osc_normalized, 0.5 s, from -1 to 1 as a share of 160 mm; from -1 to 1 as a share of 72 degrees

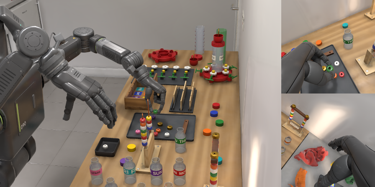R 436 -302 433, 0 0 -100, 100 0 0, 96, tips 15 -12 123, 21 106 124, 4 106 125, -13 107 122, -28 104 102. L 487 304 114, 0 -34 -94, -100 1 0, 6, tips 15 -31 124, 16 -61 125, 7 -44 66, -10 -40 58, -21 -40 53. Base. Camera 745 -1080 914, -20 87 -46, 98 20 -5

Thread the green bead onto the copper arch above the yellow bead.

[0.002, -0.002, -0.001, 0.000, 0.000, 0.000, -1.00, 0.000, 0.000, 0.000, 0.000, 0.000, 0.000, 0.000, 0.000, 0.000, 0.000, 0.000, 0.000, 0.000, 0.000, 0.000, 0.001, -0.416, 0.560, 0.000, 0.000, 0.000, 1.00, 0.000, 0.000, 0.000, 0.000, 0.000, 0.000, 0.001, -0.007, -0.014, -0.004, -0.012, -0.010, -0.002, -0.006, -0.006, 0.000, 0.000, 0.000]
